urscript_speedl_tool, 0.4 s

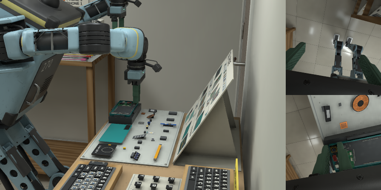R -17 504 1599, 1 100 0, -19 0 -98, 17. L -103 300 1893, 0 100 0, -17 0 -98, 110. Base. Camera 1405, 0 29 96, 100 -1 0

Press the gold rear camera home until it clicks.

speedl(in_tool([-0.003, 0.002, -0.007, 0.00, 0.00, 0.00]), a=5) # right
rq_move(216) # right
speedl(in_tool([0.000, 0.000, 0.000, 0.00, 0.00, 0.00]), a=5) # left
rq_move(0) # left
set_base([0.000, 0.000, 0.000])
